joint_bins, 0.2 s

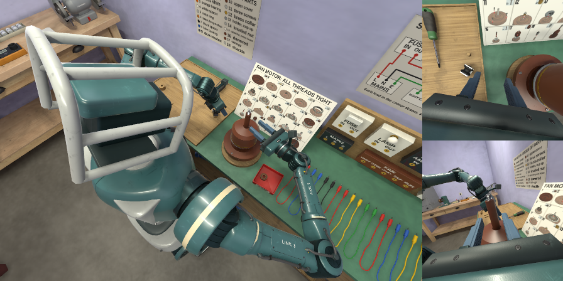R joints 42 58 -59 104 -20 41 -97, 445 -94 261, 15 99 -1, 99 -15 -1, 41. L joints 94 41 -110 111 -114 60 60, 489 129 152, 36 -12 -92, -31 -95 1, 53. Torso joints 451. Base. Camera -10 -288 928, 36 37 -85, 67 -74 -3

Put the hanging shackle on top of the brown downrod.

128 128 128 128 128 128 128 94 124 122 130 113 139 144 160 122 128 128 128 128
